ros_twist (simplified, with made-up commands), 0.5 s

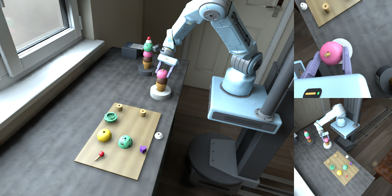R 471 131 890, 22 62 -75, 95 -32 1, 55. Camera 302 1021 1398, 19 -78 -60, -96 -28 6

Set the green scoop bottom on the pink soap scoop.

twist: {linear: {x: -0.001, y: 0.000, z: 0.000}, angular: {x: 0.00, y: 0.00, z: 0.00}}
gripper: {position: 0.070}
